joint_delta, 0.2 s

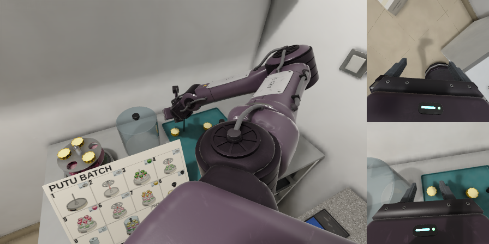R joints 76 105 -110 105 -20 -32 -58, 389 -641 168, 47 -50 -73, -72 -69 0, 60. L joints 22 2 15 77 -53 -93 38, 557 263 84, 10 0 -99, 0 -100 0, 110. Torso joints 855. Base. Head -66 45. Camera 87 -77 749, 28 -65 -70, -92 -40 0

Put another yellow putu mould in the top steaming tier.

R454429443425598516517500 L500500501500500500500500 B500500500
